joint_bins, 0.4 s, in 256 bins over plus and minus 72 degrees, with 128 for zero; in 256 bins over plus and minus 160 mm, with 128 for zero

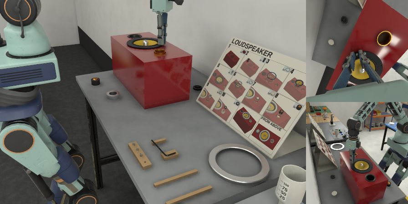R joints 13 39 31 90 -23 57 -107, 564 81 226, 0 0 -100, -74 -67 0, 16. Torso joints 396. Base. Camera 16 -979 549, 38 80 -47, 90 -43 0

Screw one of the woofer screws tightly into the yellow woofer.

136 132 140 128 118 131 78 2 128 128 128 128
